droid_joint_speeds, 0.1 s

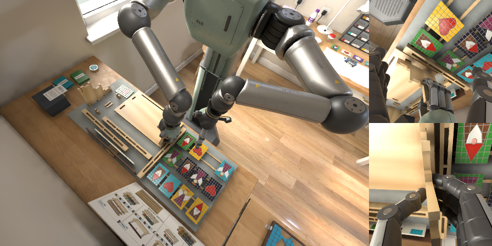R joints 93 -13 -118 73 -72 14 85, 476 67 972, -6 -15 -99, -2 99 -15, 3, tips 0 -13 144, 23 8 146, 0 8 146, -23 8 146. L joints 91 54 -102 134 -72 -11 22, 394 179 1042, 9 -16 -98, 83 55 -1, 126, tips 0 76 145, 23 -74 147, 0 -74 147, -23 -74 147. Torso joints 881. Base. Camera 776 296 1742, -45 -23 -86, -60 79 11

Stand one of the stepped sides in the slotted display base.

[0.03, 0.05, 0.04, 0.35, 0.02, -0.35, 0.32, 1.00, 0.000, 0.000, 0.000, 0.000, 0.000, 0.000, 0.000, 0.000, 0.000, 0.000, 0.000, 0.000, 0.00, 0.00, 0.00, 0.00, 0.00, 0.00, 0.00, 0.00, 0.000, 0.000, 0.000, 0.000, 0.000, 0.000, 0.000, 0.000, 0.000, 0.000, 0.000, 0.000, 0.000, 0.000, 0.000, 0.00]
